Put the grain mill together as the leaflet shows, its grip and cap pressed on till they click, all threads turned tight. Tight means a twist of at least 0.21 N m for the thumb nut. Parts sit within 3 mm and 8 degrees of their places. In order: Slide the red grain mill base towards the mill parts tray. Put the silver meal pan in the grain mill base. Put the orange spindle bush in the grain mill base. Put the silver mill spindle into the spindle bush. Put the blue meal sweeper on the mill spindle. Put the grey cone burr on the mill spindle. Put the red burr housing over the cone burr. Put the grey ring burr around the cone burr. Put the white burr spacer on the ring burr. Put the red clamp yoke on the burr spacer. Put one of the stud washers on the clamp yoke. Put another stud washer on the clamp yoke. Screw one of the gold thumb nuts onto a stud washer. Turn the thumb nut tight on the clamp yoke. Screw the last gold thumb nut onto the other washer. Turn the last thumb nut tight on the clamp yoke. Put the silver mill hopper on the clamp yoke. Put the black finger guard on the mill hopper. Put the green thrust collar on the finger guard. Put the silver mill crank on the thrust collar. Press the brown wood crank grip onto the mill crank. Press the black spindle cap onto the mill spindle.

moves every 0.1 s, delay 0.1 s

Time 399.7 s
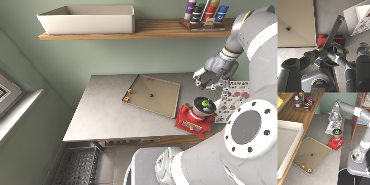C547 R587591346501599511587504451021t500476675i530602674m500520678r470599675e536524254

R504493489498517502500
R503494489498517502500
R503495490498518502500
R503496491498518501500
R504497491498517501500
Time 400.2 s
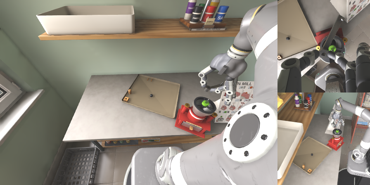C547 R589588340500600507565505424021t500476675i530602674m500520678r470599675e534524253

R504498491498517501500
R503499491497517501500
R503500492497518501500
R503502493497518500500
R502504493497517500500
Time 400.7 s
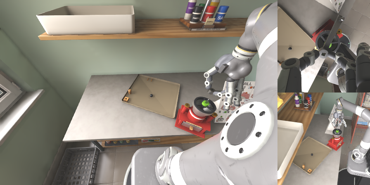C547 R591587335500600503535503406021t500476675i530602674m500520678r470599675e534524253

R502505494497517500500
R502506495497517500500
R502506497497515500500
R501507498498513499500
R500508499498510499500
